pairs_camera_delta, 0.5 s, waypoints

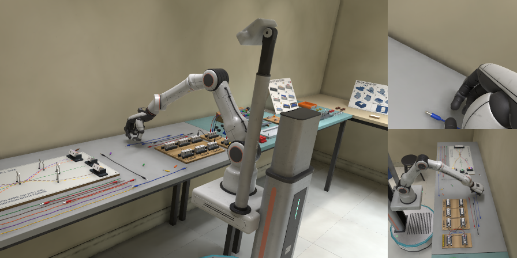R -350 64 2139, -23 96 18, -71 -29 64, 6, tips 24 47 155, 25 87 157, 9 62 106, -14 57 94, -30 55 85. Base. Camera 785, 12 -94 -31

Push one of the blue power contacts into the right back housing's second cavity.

position x=-16 y=+34 z=-3 rotation rx=-0.1 ry=-1.4 rz=+0.0 grip=-1 thumb thumb_x=+0 thumb_y=+0 thumb_z=+0 index index_x=+0 index_y=+0 index_z=+0 middle middle_x=+0 middle_y=+0 middle_z=+0 ring ring_x=+0 ring_y=+0 ring_z=+0 little little_x=+0 little_y=+0 little_z=+0 | base forward=+0 left=+0 turn_left=+0.0
